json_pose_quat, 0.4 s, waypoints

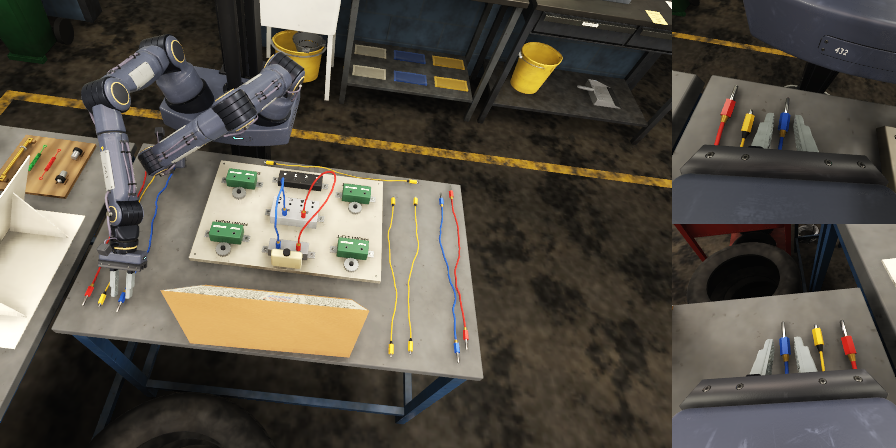R 793 -110 7, 71 2 -71, 3 -100 0, 28. L 284 -135 7, -70 -10 -70, -14 99 -1, 28. Base. Camera 1223 425 1108, -57 2 -82, -12 99 10
{"right": {"position": [0.793, -0.110, 0.007], "rotation": [0.006, -0.924, -0.016, -0.383], "gripper": 0.028}, "left": {"position": [0.284, -0.135, 0.007], "rotation": [0.384, 0.063, -0.921, 0.030], "gripper": 0.028}, "base": [0.000, 0.000, 0.000]}

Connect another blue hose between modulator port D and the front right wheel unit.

{"right": {"position": [0.793, -0.110, -0.003], "rotation": [0.008, -0.924, -0.014, -0.381]}, "left": {"position": [0.284, -0.135, -0.004], "rotation": [0.381, 0.065, -0.922, 0.025]}}
